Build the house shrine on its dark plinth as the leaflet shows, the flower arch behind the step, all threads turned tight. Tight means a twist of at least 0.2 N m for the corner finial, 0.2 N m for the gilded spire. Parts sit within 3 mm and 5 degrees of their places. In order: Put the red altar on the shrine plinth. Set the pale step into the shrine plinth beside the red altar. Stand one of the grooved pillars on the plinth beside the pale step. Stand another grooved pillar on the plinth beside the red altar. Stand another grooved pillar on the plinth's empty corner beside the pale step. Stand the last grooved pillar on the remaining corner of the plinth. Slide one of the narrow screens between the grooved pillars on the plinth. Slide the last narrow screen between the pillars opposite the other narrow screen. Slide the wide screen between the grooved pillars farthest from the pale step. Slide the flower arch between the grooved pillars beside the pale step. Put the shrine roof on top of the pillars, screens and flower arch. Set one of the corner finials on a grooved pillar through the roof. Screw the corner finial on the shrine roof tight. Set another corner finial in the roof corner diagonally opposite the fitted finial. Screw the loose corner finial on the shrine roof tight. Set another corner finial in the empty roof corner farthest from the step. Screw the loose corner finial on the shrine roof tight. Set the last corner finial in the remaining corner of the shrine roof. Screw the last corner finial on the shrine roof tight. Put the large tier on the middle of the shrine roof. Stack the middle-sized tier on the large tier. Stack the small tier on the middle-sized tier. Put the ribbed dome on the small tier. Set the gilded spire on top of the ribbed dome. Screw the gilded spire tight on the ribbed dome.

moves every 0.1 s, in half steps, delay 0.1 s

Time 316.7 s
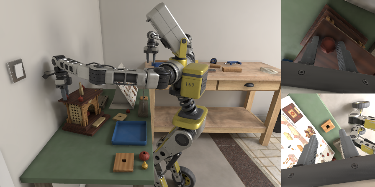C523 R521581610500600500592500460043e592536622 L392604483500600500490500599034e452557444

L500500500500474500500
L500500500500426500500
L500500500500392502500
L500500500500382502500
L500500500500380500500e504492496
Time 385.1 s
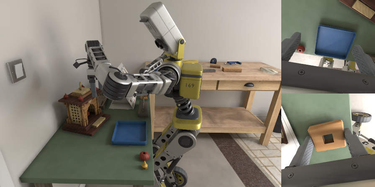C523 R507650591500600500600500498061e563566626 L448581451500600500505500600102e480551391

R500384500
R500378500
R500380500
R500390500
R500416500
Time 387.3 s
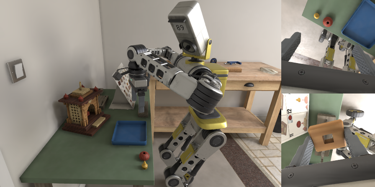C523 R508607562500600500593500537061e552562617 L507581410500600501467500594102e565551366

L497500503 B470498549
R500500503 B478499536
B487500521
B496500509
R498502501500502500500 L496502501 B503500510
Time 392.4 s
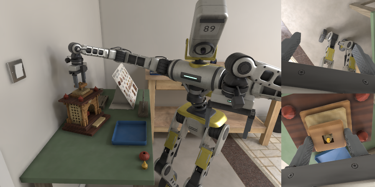C523 R411589497500600501531499595061e467552538 L569581368500600500416500554102e637551367

hold
hold
hold
R500498498
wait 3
R498512502
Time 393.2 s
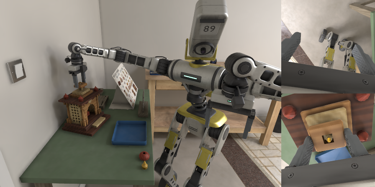C523 R411589496500600501531499595061e467552537 L569581368500600500416500554102e637551367

R497524505
R497530505500502500500
R498526500
R500516500
hold
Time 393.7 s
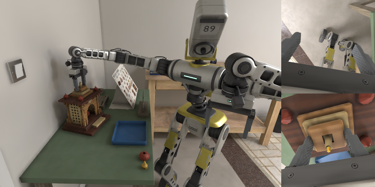C523 R410595497500600501532499595061e467555539 L569581368500600500416500554102e637551367

hold
R500502500500500500517
hold
hold
hold
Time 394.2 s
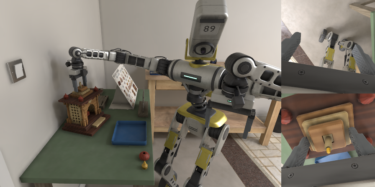C523 R410595497500600500532500595078e467555539 L569581368500600500416500554102e637551367

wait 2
R500482500
R505464495500498500500
R528452475500488500500
R553454453500478500496
R577480435500468500500
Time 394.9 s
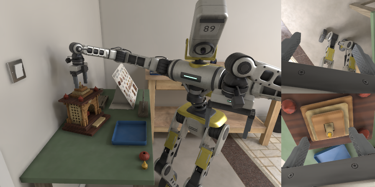C523 R416586492500600500524500597074e467552538 L569581368500600500416500554102e637551367

R591512424500462500500e504500510
R593540422500462500500
R591552425500464498500
R591560424500464498500
R589560425498464498500
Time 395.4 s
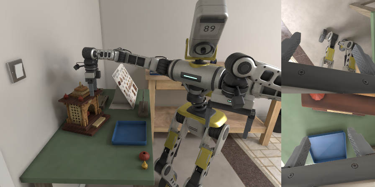C523 R440596472499600501490499599074e467554537 L569581368500600500416500554102e637550367

R589560425498464498500
R589560425500464498500e488500453
R589562425500464498500
R589560425500464498500
R589560427500464498500
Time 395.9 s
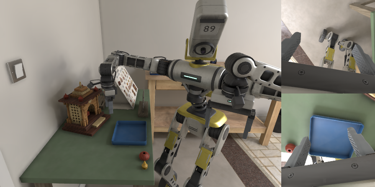C523 R464612452500600500457499590074e463556524 L570581368500600500416500554102e637551367

R589558425498464500500
R587558425498464500500
R589558427500464498500
R587558427500464498500e514522400
R587558427500466500500e524522397
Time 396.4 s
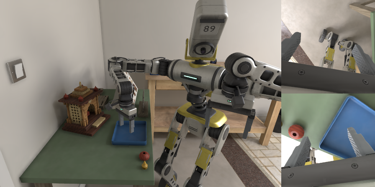C523 R488628432500600501430500571074e464561499 L569581368500600500416500554102e637550367

R584556428498466500500e529526404
R578552433498468500500
R557538452498476500500
R536524470500486500500
R516510485500494498500
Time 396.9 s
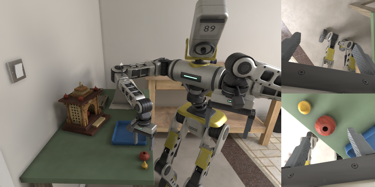C523 R505639418499600500415499553074e471567480 L570581368500600500416500554102e637550367

hold
R500500500498500500500
hold
hold
R496512501
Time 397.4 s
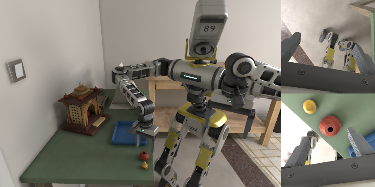C523 R506640416500600500414500551074e472568478 L569581368500600500416500554102e637550367

R494526501
R494546501
R498558500
R498552500
R500536500
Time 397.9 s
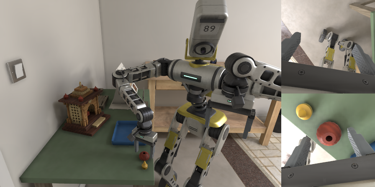C523 R505651417500600500414500551074e473574477 L569581368500600500416500554102e637551367

R500518500
hold
hold
R500500502500500500460
R500500500500500500460
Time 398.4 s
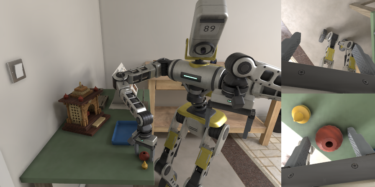C523 R505654417500600500414500551056e473575477 L569581368500600500416500554102e637550367

R500500500500500500460
R500500500500500500490
R500500500500500500490
R500500500500500500490
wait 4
R498482502
R493464505
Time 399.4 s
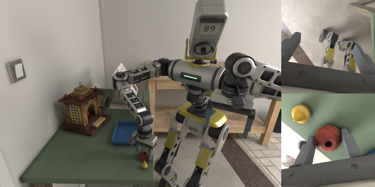C523 R505652417500600500414500551050e473575477 L569581368500600500416500554102e637551367

R473442521500504500500
R452428540
R432422556500506500500
R423426565502508500500
R418430568502508500500e475456593
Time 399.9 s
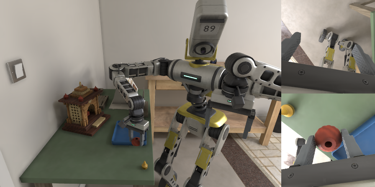C523 R492634428500600499417500555050e465565494 L569581368500600500416500554102e637551367

R418430568502508500500
R418430568502508500500
R418430568500506500500
R418432568500506500500
R418430568502508500500
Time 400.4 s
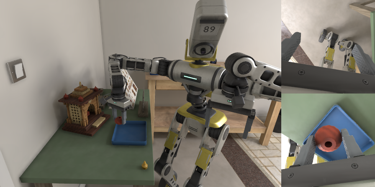C523 R469615446500600499420501560050e463557519 L569581368500600500416500554102e637551367

R418430568502508500500
R418430568500508500500e512480561
R418430568500508500500
R418430568502508502500
R418432568502508502500
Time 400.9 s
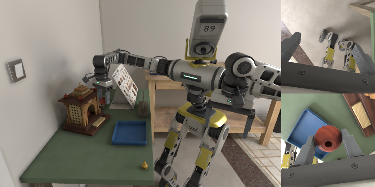C523 R447596465500600500425501566050e466553534 L569581368500600500416500554102e637551367

R417430566500508500500
R418430568500508500500
R418432568502506502500
R417436566502506502500
R419446564502508502500
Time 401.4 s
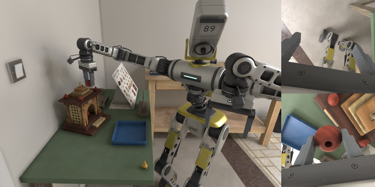C523 R425578483501600499429501571050e467549536 L569581368500600500416500554102e637551367

R419472566500508502500
R423498563500508502500
R446520543
R473530519
R490522504
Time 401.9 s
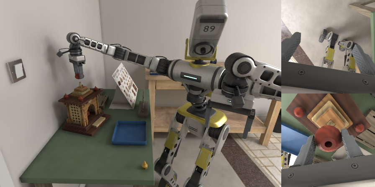C523 R410577496501600499433501574050e467548533 L569581368500600500416500554102e637551367

R498508500
hold
hold
R500514498
R502528498
R500532500e505510515
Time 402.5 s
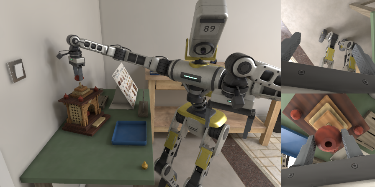C523 R409581496500600500433500574050e466550534 L570581368500600500416500554102e637551367

R500528500e502502510
R500516500e503502508
hold
hold
R502500502
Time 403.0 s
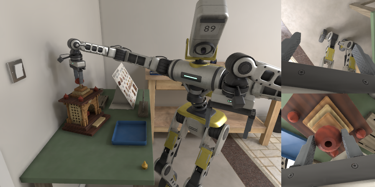C523 R409584496499600500433500574050e467550535 L570581368500600500416500554102e637551367

R502488502
R500476500
R500470498
R500480500
R500492500
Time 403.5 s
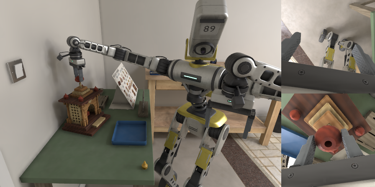C523 R410579496500600500433500574050e467548534 L570581368500600500416500554102e637551367

hold
hold
R500514500497500505500
R500526500493500509500
R500530500493500507500
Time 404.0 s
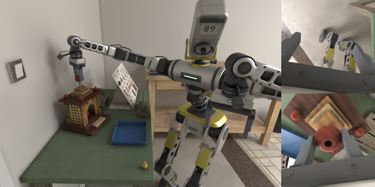C523 R410581496498600498433500574050e467549535 L569581368500600500416500554102e637551367

R500526500
R500518498
hold
hold
hold
